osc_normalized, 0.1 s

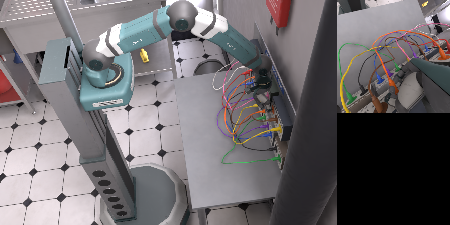R 668 -115 247, 31 -59 -75, -15 75 -65, 2, tips 19 34 106, 19 57 108, 7 45 64. Camera 326 -975 1359, -4 64 -76, 99 -9 -13

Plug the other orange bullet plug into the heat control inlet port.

[0.004, 0.003, 0.001, -0.023, -0.066, 0.061, 1.00, 0.000, 0.000, 0.000, 0.000, 0.000, 0.000, 0.000, 0.000, -0.008]
